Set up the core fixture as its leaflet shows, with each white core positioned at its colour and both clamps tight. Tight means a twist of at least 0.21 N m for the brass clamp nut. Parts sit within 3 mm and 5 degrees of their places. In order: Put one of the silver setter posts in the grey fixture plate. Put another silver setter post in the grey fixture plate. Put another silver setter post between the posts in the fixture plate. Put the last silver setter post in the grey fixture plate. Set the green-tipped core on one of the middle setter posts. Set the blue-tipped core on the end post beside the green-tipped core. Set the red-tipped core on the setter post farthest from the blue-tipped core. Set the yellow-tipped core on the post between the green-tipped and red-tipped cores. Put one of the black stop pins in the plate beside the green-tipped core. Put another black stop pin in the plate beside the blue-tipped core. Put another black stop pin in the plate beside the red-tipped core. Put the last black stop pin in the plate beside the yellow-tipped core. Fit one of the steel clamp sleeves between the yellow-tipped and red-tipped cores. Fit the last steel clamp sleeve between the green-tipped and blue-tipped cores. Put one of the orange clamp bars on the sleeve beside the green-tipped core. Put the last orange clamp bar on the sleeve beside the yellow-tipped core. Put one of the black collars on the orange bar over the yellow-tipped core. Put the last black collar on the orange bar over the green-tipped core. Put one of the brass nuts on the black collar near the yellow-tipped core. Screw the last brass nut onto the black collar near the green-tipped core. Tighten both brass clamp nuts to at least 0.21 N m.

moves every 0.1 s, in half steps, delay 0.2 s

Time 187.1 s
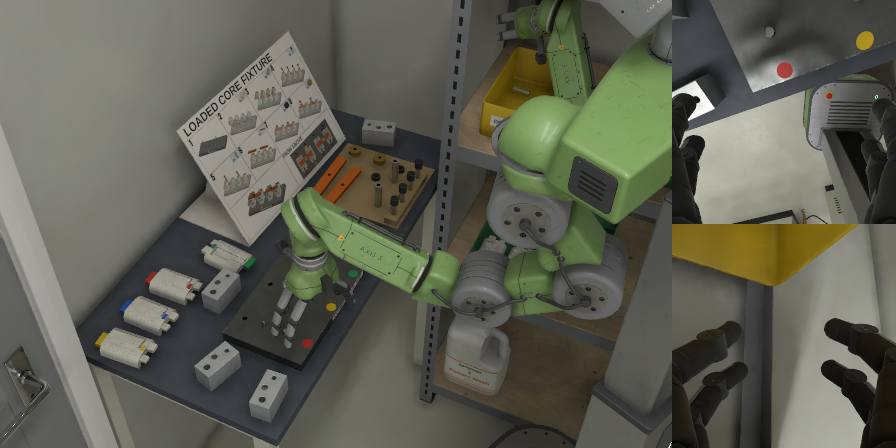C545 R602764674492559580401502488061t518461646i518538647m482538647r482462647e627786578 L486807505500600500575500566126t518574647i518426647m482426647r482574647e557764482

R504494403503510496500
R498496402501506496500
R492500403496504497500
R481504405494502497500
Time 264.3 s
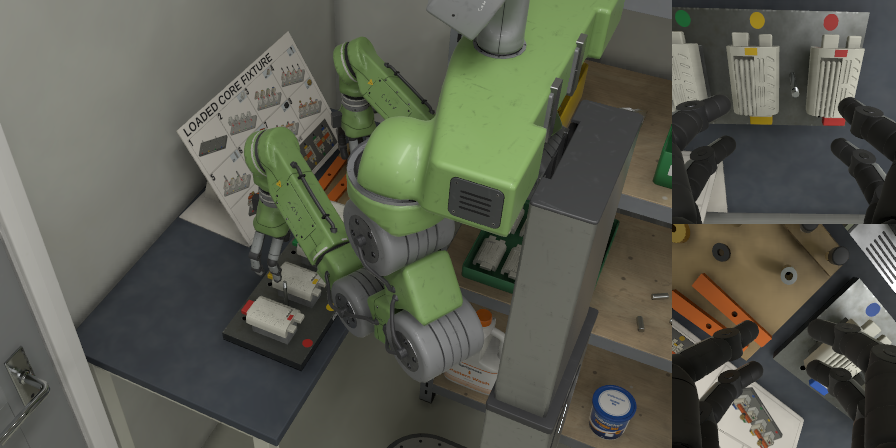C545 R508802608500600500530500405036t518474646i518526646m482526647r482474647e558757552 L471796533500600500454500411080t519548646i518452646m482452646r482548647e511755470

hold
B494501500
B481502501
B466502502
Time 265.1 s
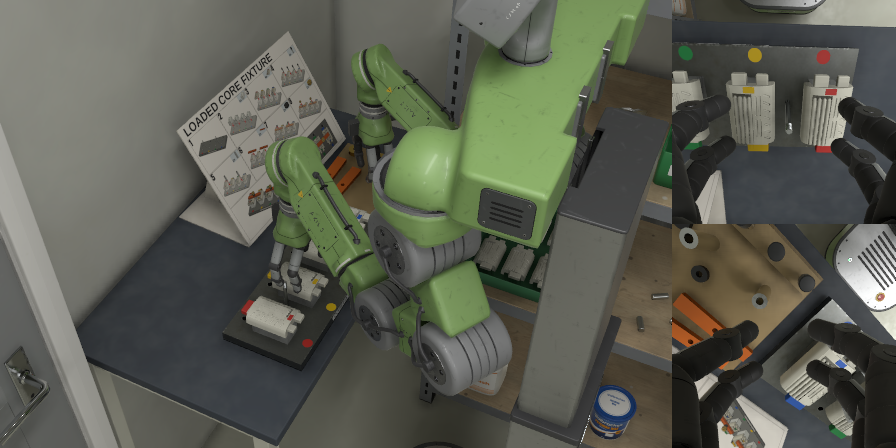C545 R519802600500600500531500405036t518474646i518526646m482526647r482474647e568757545 L483796525500600500455500411080t519548646i518452646m482452646r482548647e521755463

hold
hold
hold
hold
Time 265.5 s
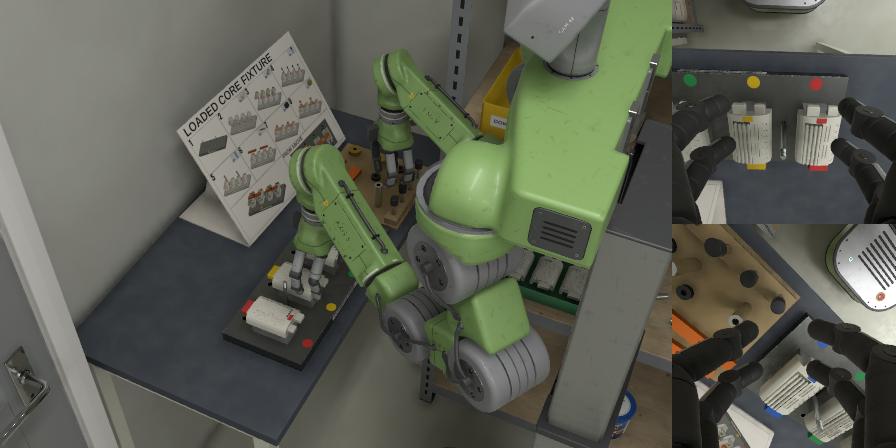C545 R524802597500600501531501405036t518474646i518526646m482526647r482474647e574757542 L488796521500600500455500411080t519548646i518452646m482452646r482548647e527755460

hold
hold
hold
hold
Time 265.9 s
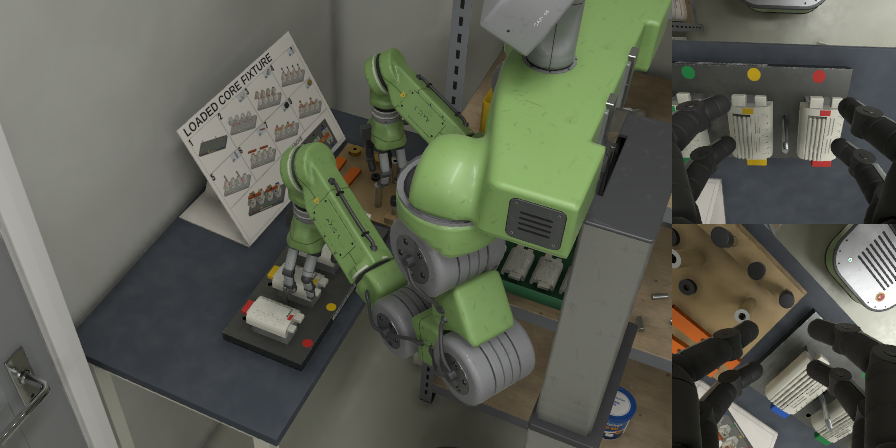C545 R523802597500600500531500405036t518474646i518526646m482526647r482474647e574757541 L487796522500600500455500411080t519548646i518452646m482452646r482548647e527755459

hold
R495504503 L496502499
R500514500 L501504484
R502526498 L507508463
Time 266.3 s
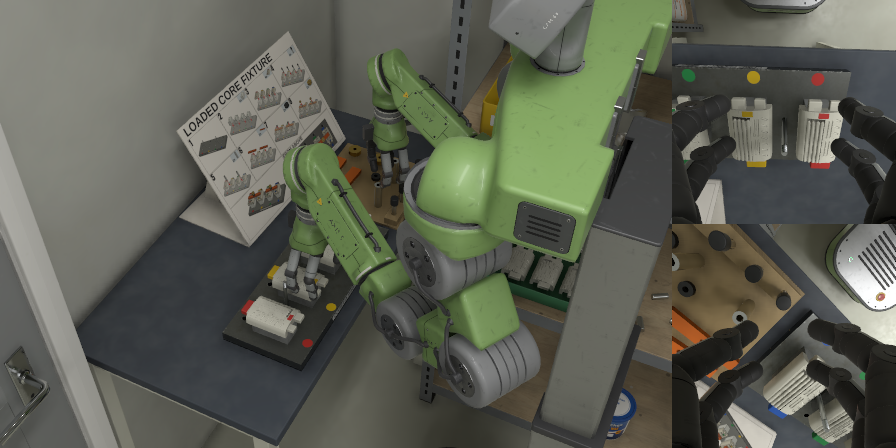C545 R524802597500600500531500405036t518474646i518526646m482526647r482474647e574757542 L487796522500600500455500411080t519548646i518452646m482452646r482548647e527755460

R502544498500500500500 L510514435
R500556500 L510522412
R498552500 L510530396
R498538500 L509534386
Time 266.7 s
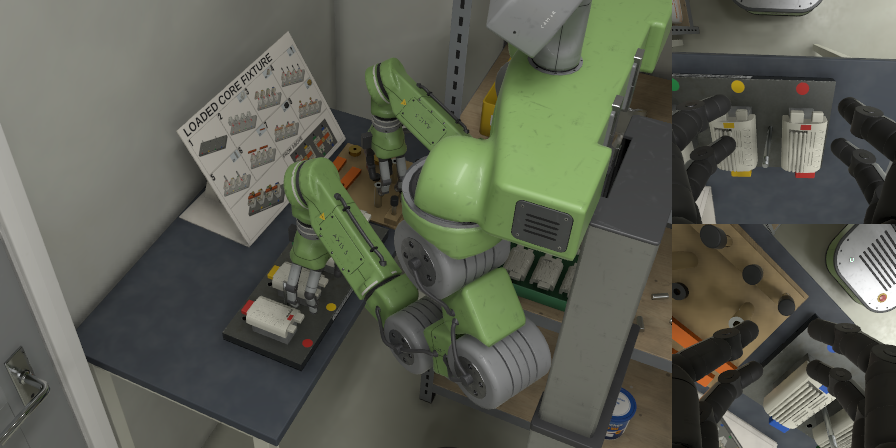C545 R523810598501600500531499405036t518474646i518526646m482526647r482474647e574760542 L488799513500600500455500411080t519548646i518452646m482452646r482548647e531757454

R500520500 L511536380
Re502502498 L511534380e573520449
R502498498 L511532388
L510528402
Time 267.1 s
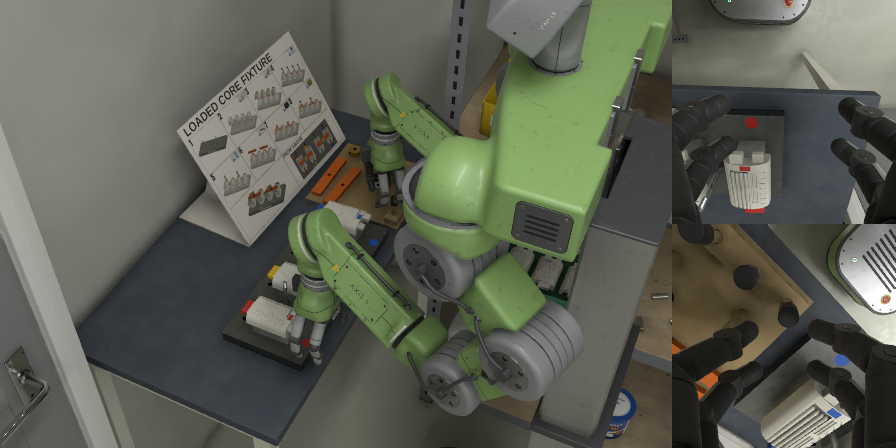C545 R523817598501600500531500405036t518474646i518526646m482526647r482474647e574764542 L490806489500600501455501411080t519548646i518452646m482452646r482548647e543761439

L508520428496500499500
L505514452
L501508476
hold
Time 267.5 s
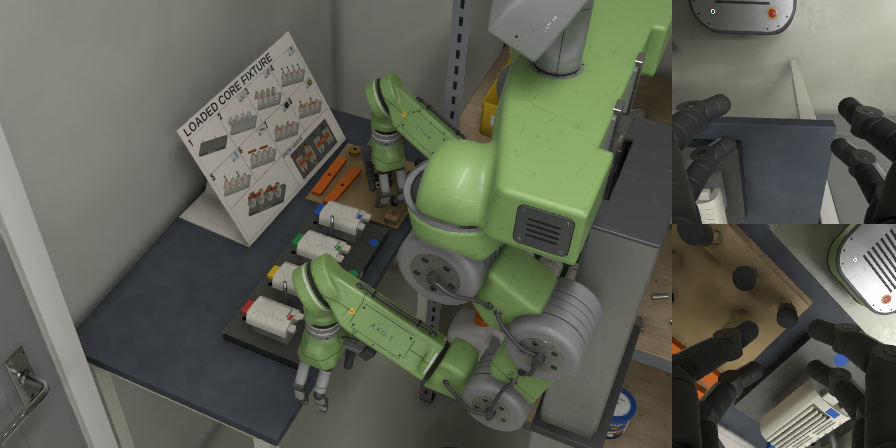C545 R523816598500600500531500405036t518474646i518526646m482526647r482474647e574763542 L492811471500600500455501411080t519548646i518452646m482452646r482548647e557763434

L500500498
hold
hold
hold
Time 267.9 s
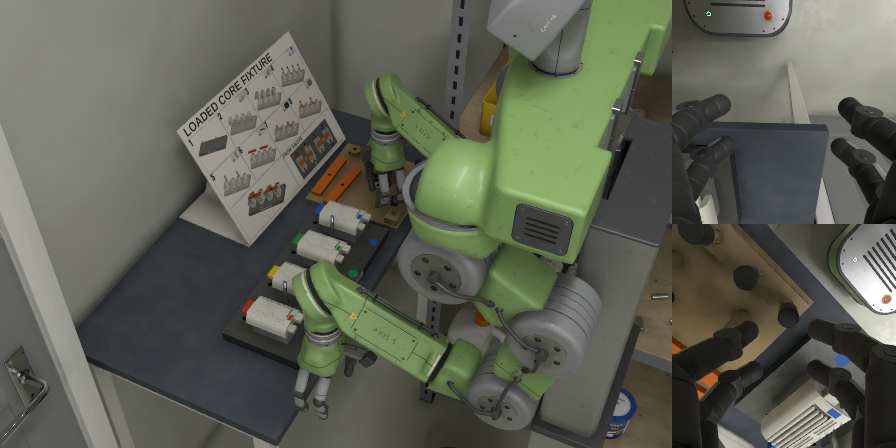C545 R523816598500600500531500405036t518474646i518526646m482526647r482474647e574763542 L492812469500600500455500411080t519548646i518452646m482452646r482548647e559764435

R502500500
R504500501 L502500500
hold
hold
hold
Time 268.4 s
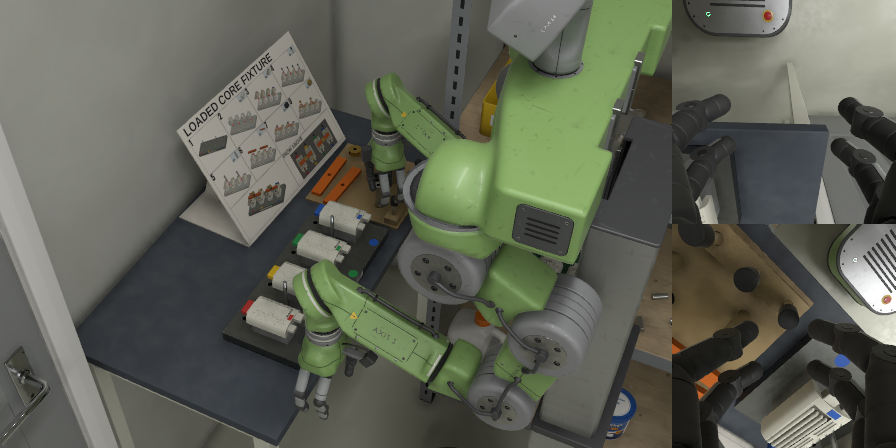C545 R523817598500600500531500405036t518474646i518526646m482526647r482474647e574763542 L492812469500600499455500411080t519548646i518452646m482452646r482548647e559764435

R503514496t500505500i500496500m500495500r500506500
R507526495
R507528495t500505500i500496500m500495500
R503520496t500505500i500496500m500495500r500506500
R500512498t500505500i500496500m500495500r500506500
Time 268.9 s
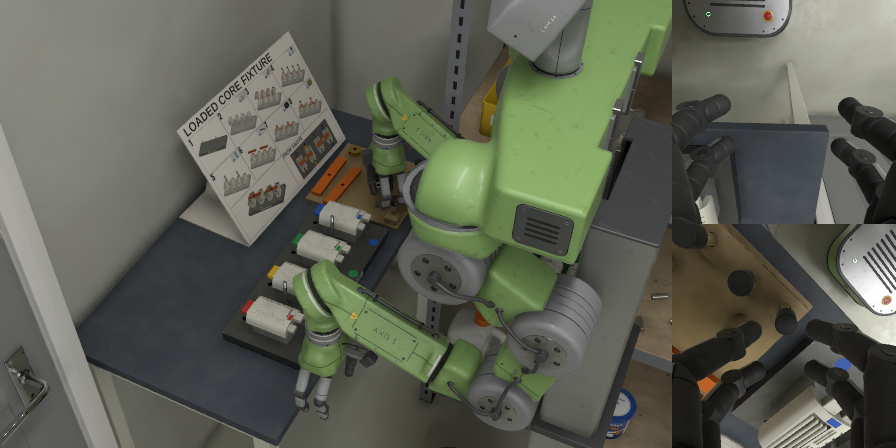C545 R523819598501600500531500405032t518476646i518524646m482524647r482477647e575765541 L492812469500600499455500411080t519548646i518452646m482452646r482548647e559764435

Rt500505500i500496500m500495500r500506500
Rt500505500i500496500m500494500r500506500
Rt500504500i500496500m500494500r500506500
Rt500505500i500496500m500494500r500506500
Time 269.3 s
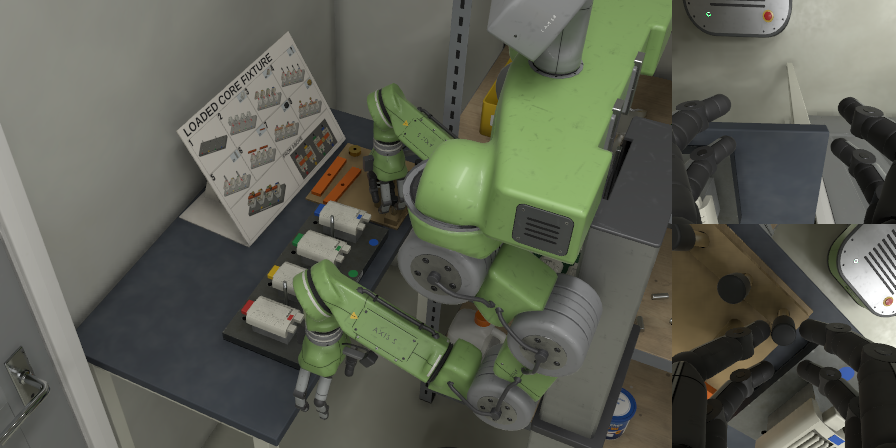C545 R524822597500600500531500405020t518483646i518519646m482517647r482484647e575766540 L492812469500600499455500411080t519548646i518452646m482452646r482548647e559764435

Rt500499500i500501500m500494500r500506500
R502500500t500499500i500501500m500494500r500506500
Rm500494500
Rt500504499i500495499m500496498r500504498
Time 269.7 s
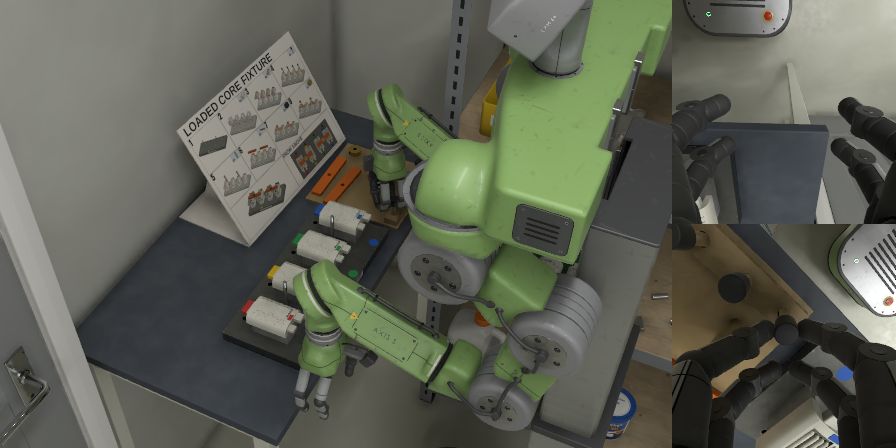C545 R524822597500600500531500405015t518486647i518518647m482511647r482491647e575766540 L492812469500600499455500411080t519548646i518452646m482452646r482548647e559764435

Rt500511496i500486495m500488493r500513493
Rt500516493i500478490m500480488r500521488
Rt500516492i500476489m500478488r500522487
Rm500479489
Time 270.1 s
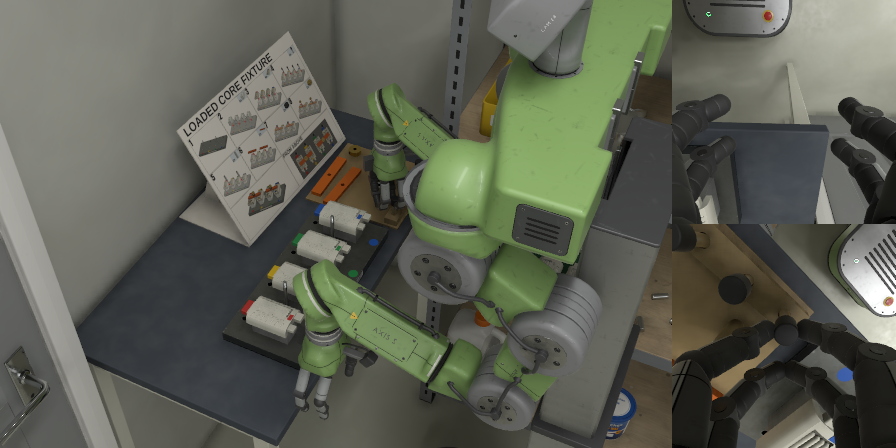C545 R524822597500600500531500405013t518488646i518516646m482506646r482495646e575766540 L492812469500600499455500411080t519548646i518452646m482452646r482548647e559764435

R500496498t500515493r500521488
R500488498
R500480500
R500476500
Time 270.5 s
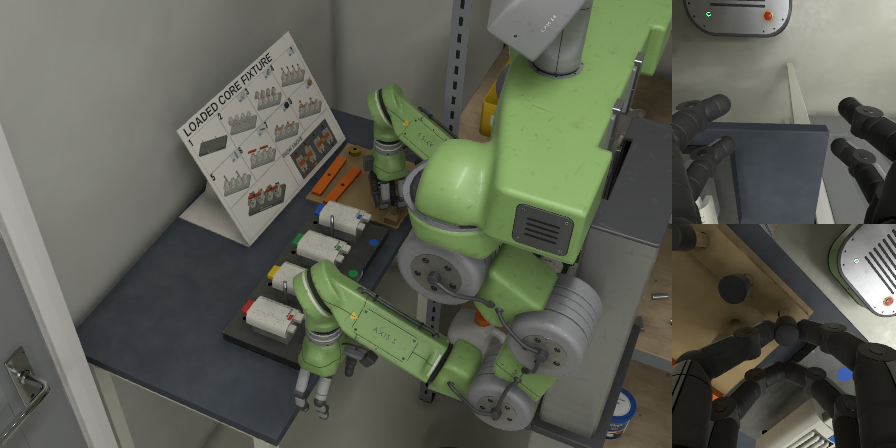C545 R524822597500600500531500405012t518488646i518516646m482506645r482496646e575766540 L492812469500600499455500411080t519548646i518452646m482452646r482548647e559764435

R502474498
R502460498
R500446498
R489428496500504500500
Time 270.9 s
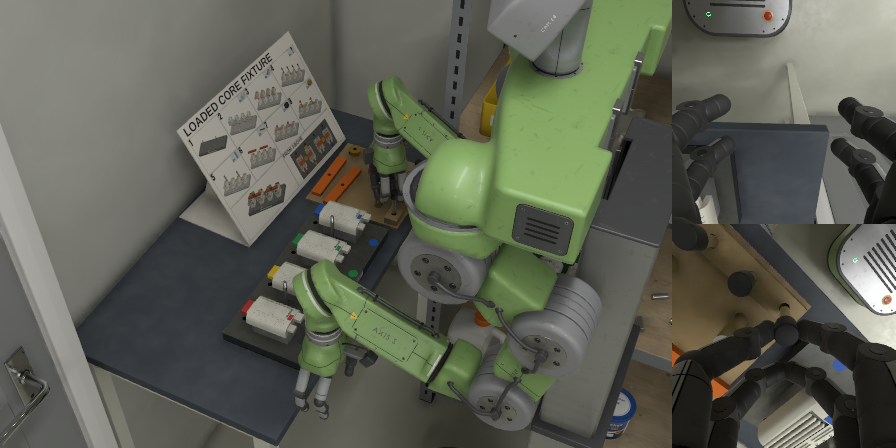C545 R524817597500600500531500405012t518488646i518516646m482506646r482496646e575764541 L492812469500600499455500411080t519548646i518452646m482452646r482548647e559764435

R474418487498510500500
R444432475498522500500
R415454464500534500500
R396474456500542500500
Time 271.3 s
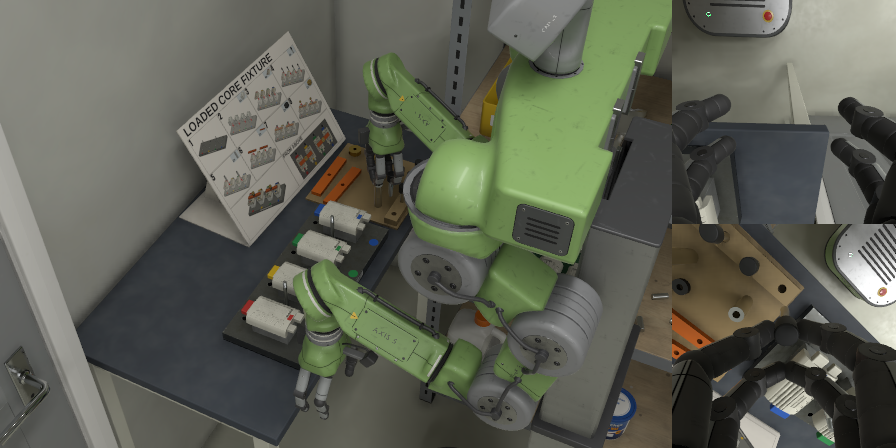C545 R522804596500600500528500404012t518488646i518516646m482506646r482496646e573758542 L492812469500600499455500411080t519548646i518452646m482452646r482548647e559764435

R387484450500546500500
R385490450498546500500e429490519
R385490450498546502500
R387490450500546502500
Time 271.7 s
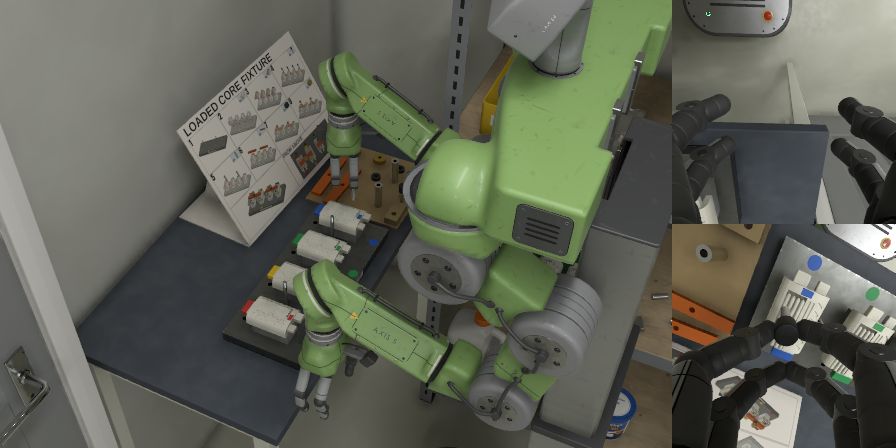C545 R501797588501600500500500400012t518488646i518516646m482506646r482496646e562757547 L492812469500600499455500411080t519548646i518452646m482452646r482548647e559764435

R393496451500544502500
R410516459500536502500
R437544470502528502500
R465572483501516504500
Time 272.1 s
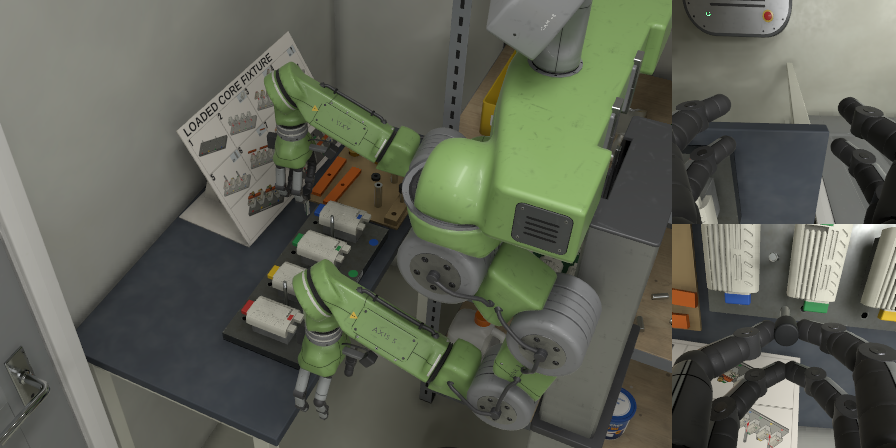C545 R475796576502600500464500407012t518488646i518516646m482506646r482496646e545755549 L492812469500600499455500411080t519548646i518452646m482452646r482548647e559763434

R487588493499506504500e503540496
R502578500
R504556501
R504526501
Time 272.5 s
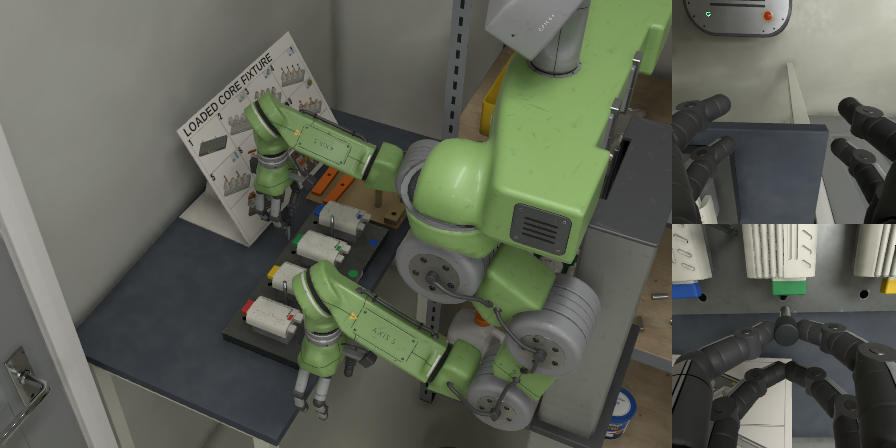C545 R468811573502600500455500411012t518488646i518516646m482506646r482496646e539761549 L492812469500600499455500411080t519548646i518452646m482452646r482548647e559763434

hold
R502500500
hold
R502500500
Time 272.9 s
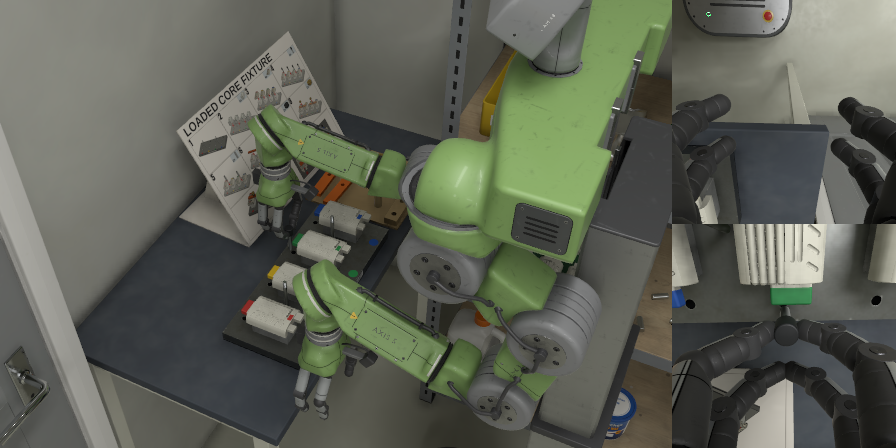C545 R468816573501600500455500411012t518488646i518516646m482506646r482496646e540764548 L492812469500600499455500411080t519548646i518452646m482452646r482548647e559763434

R504502499
R509504498
R509504498
R509506498
R506508499
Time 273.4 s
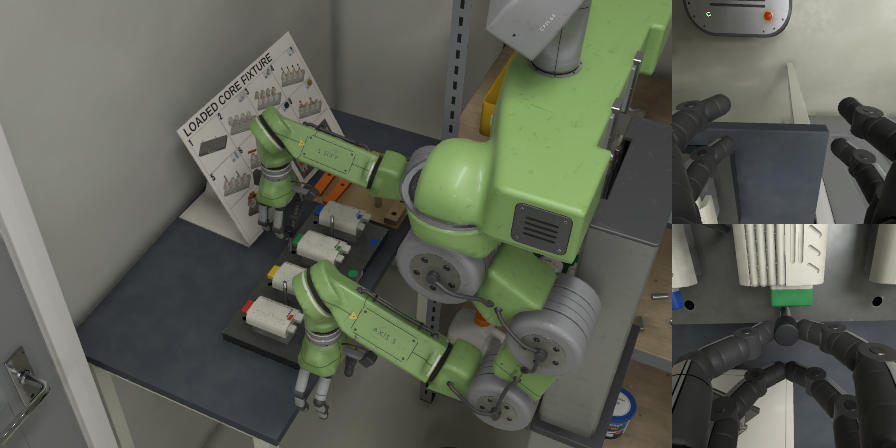C545 R468817573501600500455500411012t518488646i518516646m482506646r482496646e541764548 L492812469500600499455500411080t519548646i518452646m482452646r482548647e559763434

R504510499
R502510500
R502510500
R502510500
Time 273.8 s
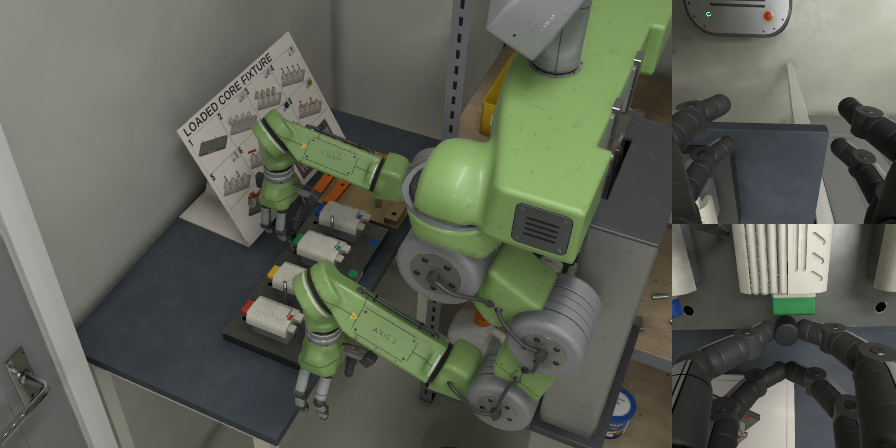C545 R469819573500600500455500411012t518488646i518516646m482506646r482496646e542765548 L492812469500600499455500411080t519548646i518452646m482452646r482548647e559763434

R502510498
R502508498
R502508498
R502510500
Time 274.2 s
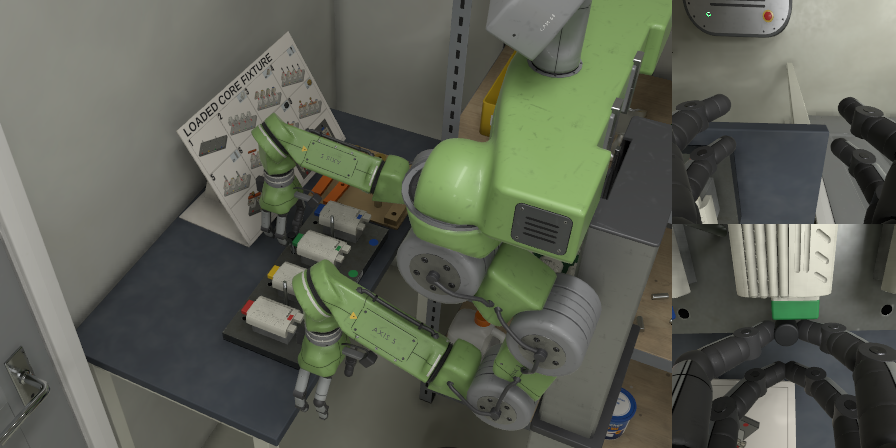C545 R469821573501600500455500411012t518488646i518516646m482506646r482496646e542766548 L492812469500600499455500411080t519548646i518452646m482452646r482548647e559763434

R502510500
hold
hold
Rt500511495i500482493m500484492r500516492
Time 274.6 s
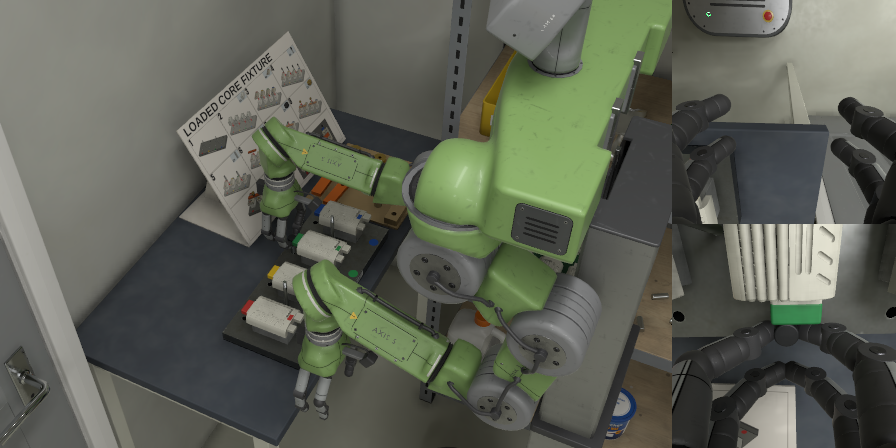C545 R469823573501600500455500411012t518488646i518516646m482506646r482496646e542767548 L492812469500600499455500411080t519548646i518452646m482452646r482548647e559763434

Rt500504499i500494498m500494498r500506498
R502500500t500499500i500501500m500501500r500499500
Rt500499500m500501500
Rt500498500i500501500m500502500r500499500
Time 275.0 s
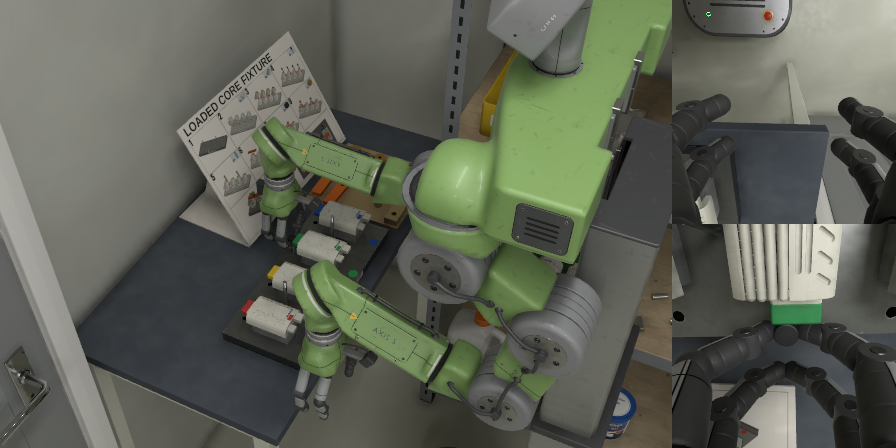C545 R469823573501600500455500411013t518487646i518516646m482506646r482495646e542767548 L492812469500600499455500411080t519548646i518452646m482452646r482548647e559763435

R502496498t500498500i500502500r500498500
R502478498t500494500i500506500m500507500r500493500
R502456498t500489500i500511500m500515500r500483500 L502500498
R502426500t500490500i500510500m500516500r500483500
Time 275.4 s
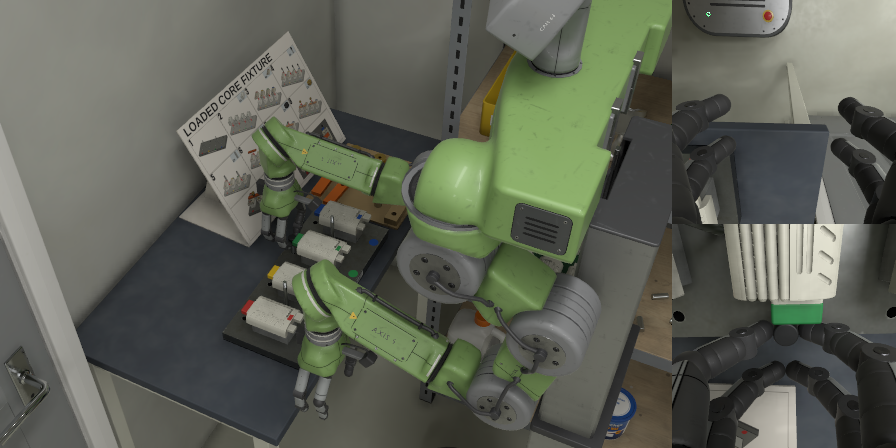C545 R469823573501600500455500411018t518485646i518519646m482509646r482493646e542767548 L492812469500600499455500411080t519548646i518452646m482452646r482548647e559763435

R508408501500496500500t500494500i500505500r500487500 Le497516504
R526414513500482500500i500501500
R548438523500466500500i500498500
R576472537500446498500
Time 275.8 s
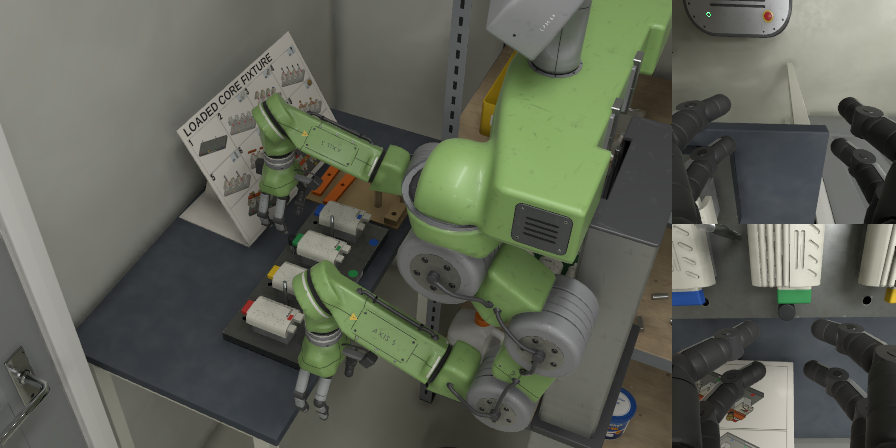C545 R470807573500600500457500410038t518474646i518528646m482524646r482476646e541762548 L492812469500600500455500411080t519548646i518452646m482452646r482548647e559764435

R597502549500432498500
R608518553500424498500
R610522555500422498500
R608524555500420498500
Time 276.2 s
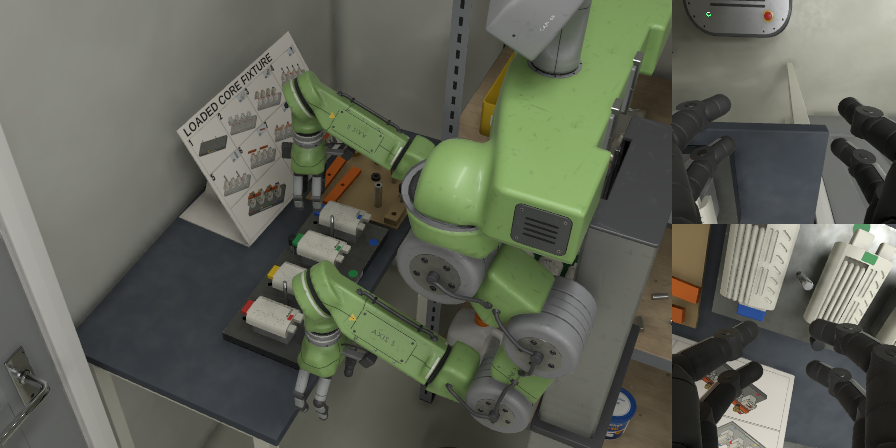C545 R487803582499600500497500400037t518474646i518527646m482526646r482474646e552760548 L492812469501600500455500411080t519548646i518452646m482452646r482548647e559765435

R608524555500420498500
R608524553502422498500
R608524553502422498500
R601526550502426498500
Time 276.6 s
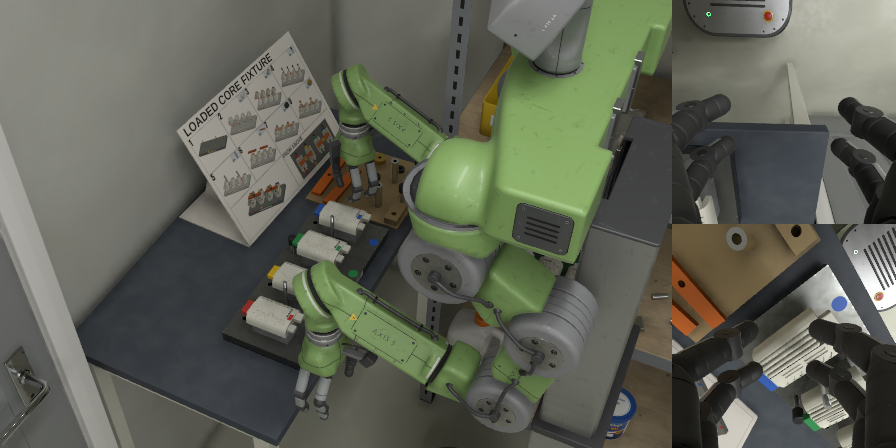C545 R509808593499600500551500414037t518474646i518527646m482526646r482474646e566760546 L492812469500600499455500411080t519548646i518452646m482452646r482548647e559765435

R588526543502436498500
R561530530500456498500
R535530517500476498500
R515518507502490498500
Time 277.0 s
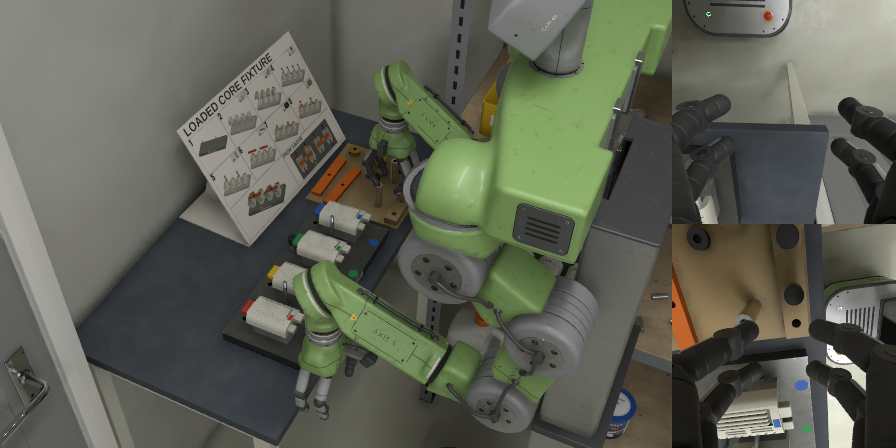C545 R528813603499600500586501448037t518474646i518527646m482526646r482474646e574759542 L492812469500600499455500411080t519548646i518452646m482452646r482548647e559765435

R504506501502496500500
hold
hold
R504514499t500503500i500498500m500498500r500502500
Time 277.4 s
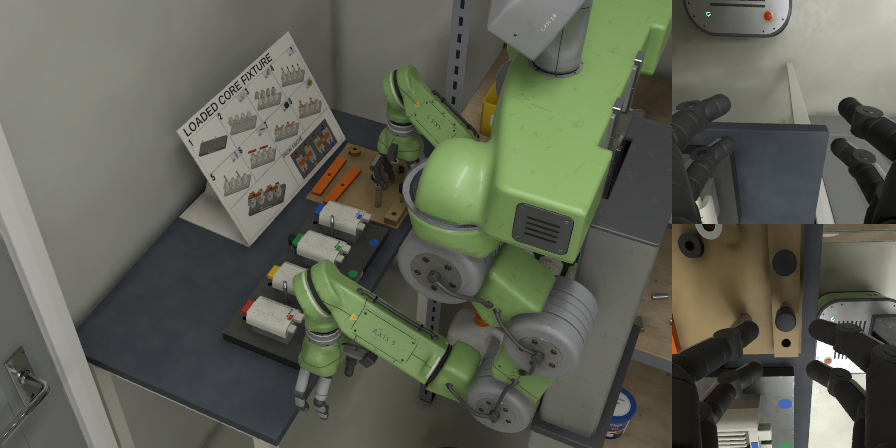C545 R531816605499600500589501455037t518474646i518527646m482526646r482474646e575760542 L492812469500600499455500411080t519548646i518452646m482452646r482548647e559765435

R504526501t500505500i500496500m500496500r500505500
R504528501i500496500
R502520500t500505500i500496500m500496500r500504500
R500512498t500505500i500496500m500496500r500504500
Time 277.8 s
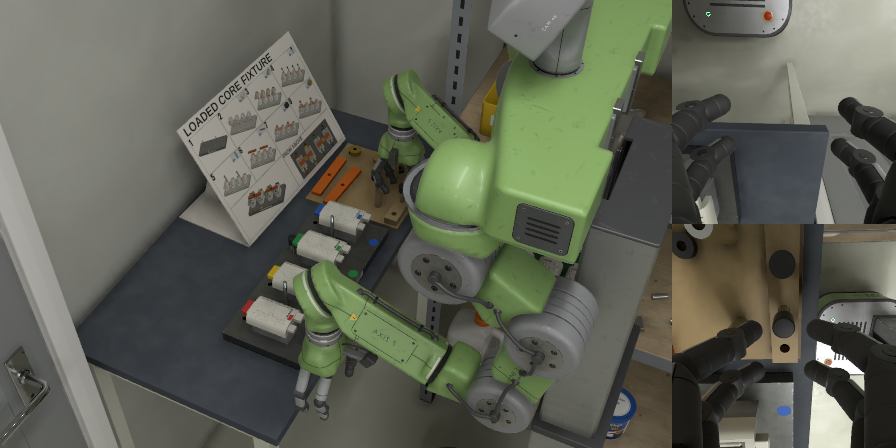C545 R531820605500600500589500455031t518478646i518524646m482523646r482477646e576761542 L492812469500600499455500411080t519548646i518452646m482452646r482548647e559765435

R500504498t500505500i500496500m500496500r500504500
Rt500505500i500496500m500496500r500504500
Rt500505500i500496500m500496500r500504500
Rt500505500i500496500m500496500r500504500
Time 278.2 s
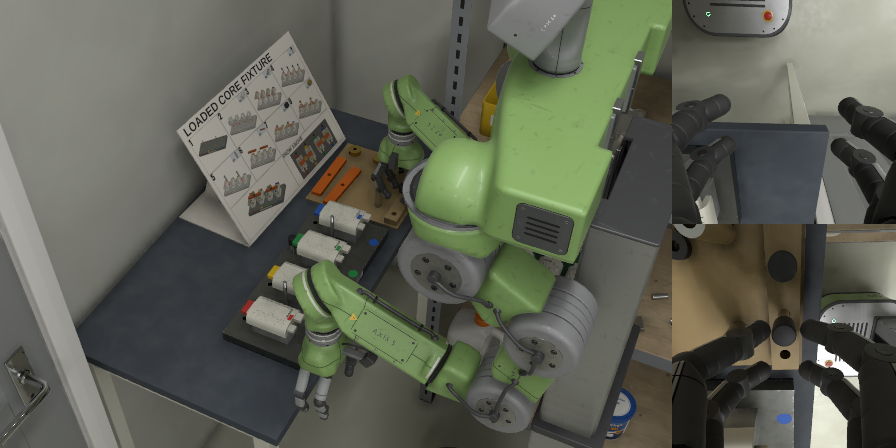C545 R531822605500600500589500455021t518483646i518520646m482519646r482481646e576762541 L492812469500600499455500411080t519548646i518452646m482452646r482548647e559765435

Rt500505500i500496500m500496500r500504500
Rt500499500i500501500m500496500r500504500
Rm500496500r500504500
Rm500496500r500505500
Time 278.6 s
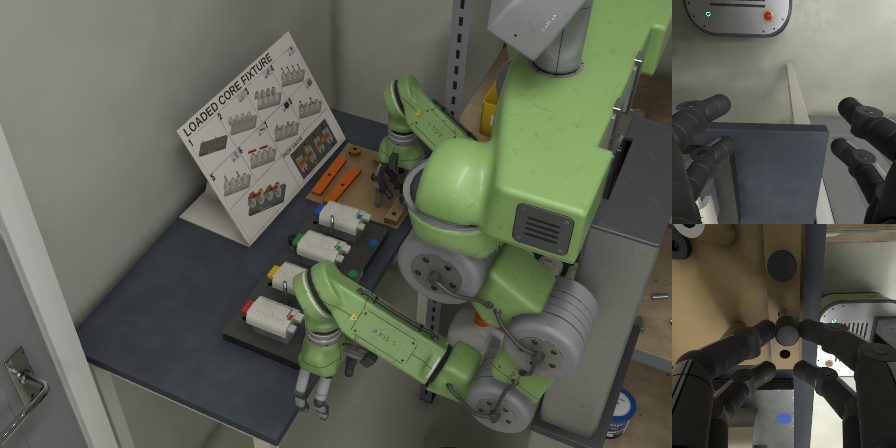C545 R531822605500600500589501455015t518488647i518518647m482514646r482486646e576762541 L492812469500600499455500411080t519548646i518452646m482452646r482548647e559765435

Rm500496500r500505500
Ri500499500m500496500r500505500
Rm500496500r500505500
Rm500496500r500504500
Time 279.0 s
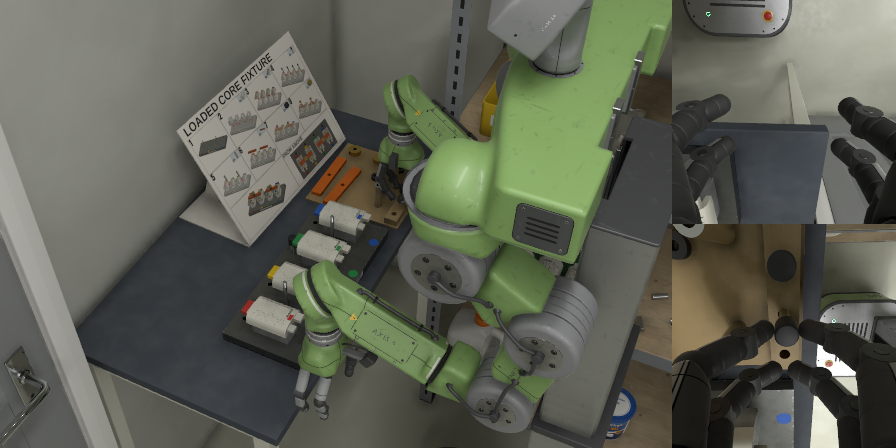C545 R531822605500600500589501455017t518486647i518519647m482510646r482491647e576762541 L492812469500600499455500411080t519548646i518452646m482452646r482548647e559765435

R502498500t500502499i500498499m500499499r500501499
R502490500t500508497i500489496m500491495r500510495
R500480498t500514494i500481492m500483491r500518490
R500474498t500514494i500480492m500481491r500519490
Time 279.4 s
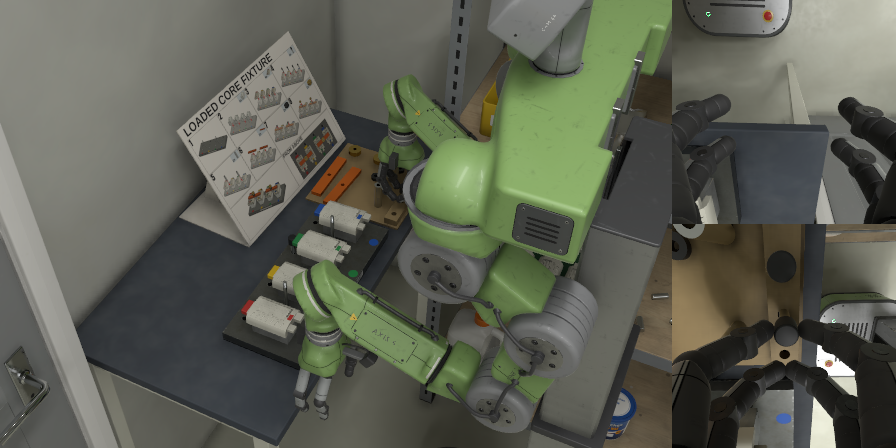C545 R531822605500600500589501455017t518486647i518518647m482508647r482494647e576762541 L492812469500600499455500411080t519548646i518452646m482452646r482548647e559765435

R500468498
R498454500500502498500m500482491
R492438499498510498500t500513494i500481492m500482490r500519490
R467432494498530500500t500514493i500479491m500480489r500520489
